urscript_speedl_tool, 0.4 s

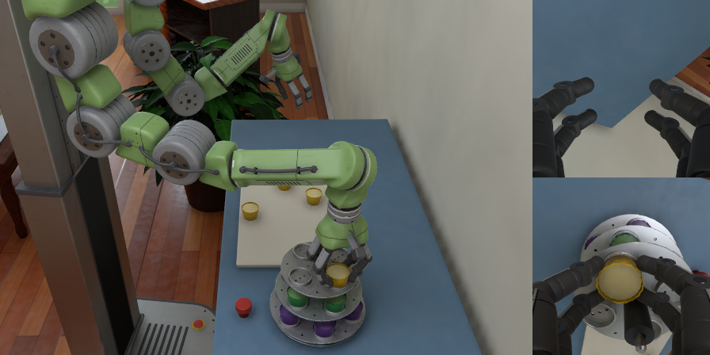R 140 761 751, 0 100 0, -96 0 -27, 30, tips 19 -24 146, 18 23 146, -18 22 146, -18 -24 146. L 92 747 1485, 29 94 18, -53 0 85, 54, tips 19 35 146, 18 -35 147, -18 -34 146, -18 34 146. Base. Camera 919, 0 58 82, 100 0 0

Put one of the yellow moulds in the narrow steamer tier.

speedl(in_tool([0.000, 0.000, 0.000, 0.00, 0.00, 0.00]), a=5) # right
rq_move(167) # right
set_thumb([-0.002, -0.016, 0.000]) # right
set_index([0.000, 0.014, 0.000]) # right
set_middle([0.000, 0.014, 0.000]) # right
set_ring([0.000, -0.014, 0.000]) # right
speedl(in_tool([0.000, 0.000, 0.000, 0.00, 0.00, 0.00]), a=5) # left
rq_move(146) # left
set_thumb([0.000, 0.000, 0.000]) # left
set_index([0.000, 0.000, 0.000]) # left
set_middle([0.000, 0.000, 0.000]) # left
set_ring([0.000, 0.000, 0.000]) # left
set_base([0.000, 0.000, 0.000])
